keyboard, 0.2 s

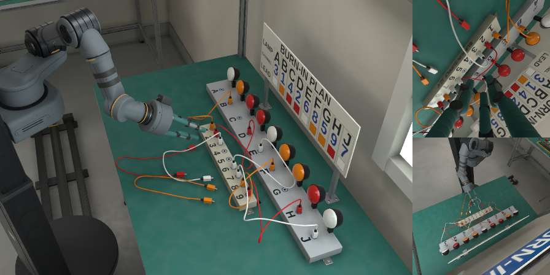R -46 985 1093, 73 61 31, -29 -14 95, 30. Base. Camera 1945, -1 68 73, 100 2 0

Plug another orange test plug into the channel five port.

> d1 f13 s15 i12 e12 l1
